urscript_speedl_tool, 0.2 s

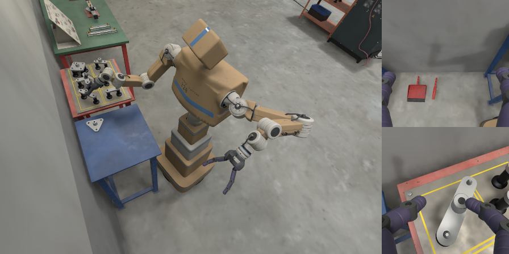R -587 1038 954, -74 67 -3, -5 0 100, 50, tips 0 -33 146, 0 34 146. L 207 802 298, -63 63 -46, -54 7 84, 126, tips 0 75 146, 0 -74 147. Base. Camera 1171, 10 82 56, 99 -12 0

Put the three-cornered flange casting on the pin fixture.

speedl(in_tool([-0.051, -0.225, -0.098, 0.19, -0.03, -0.17]), a=5) # right
rq_move(152) # right
set_thumb([0.000, 0.000, 0.000]) # right
set_index([0.000, 0.000, 0.000]) # right
speedl(in_tool([-0.001, -0.002, 0.000, 0.00, 0.00, 0.00]), a=5) # left
rq_move(0) # left
set_thumb([0.000, 0.000, 0.000]) # left
set_index([0.000, 0.000, 0.000]) # left
set_base([0.000, 0.000, 0.00])
